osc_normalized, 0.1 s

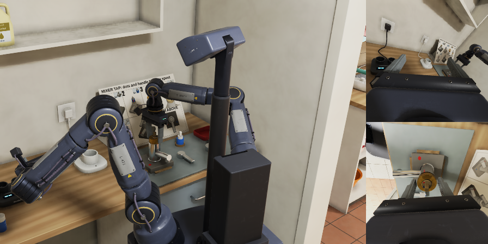R 534 -50 959, -1 0 -100, 95 32 -1, 57. L 335 448 1090, 93 -36 -7, -31 -86 40, 110. Base. Camera -1034 662 1843, 80 -43 -42, -46 -89 4

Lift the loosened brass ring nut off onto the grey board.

[0.005, 0.002, 0.002, 0.005, -0.009, -0.338, -0.03, 0.000, 0.000, 0.000, 0.000, 0.000, 0.000, -1.00, 0.000, 0.000, 0.000]
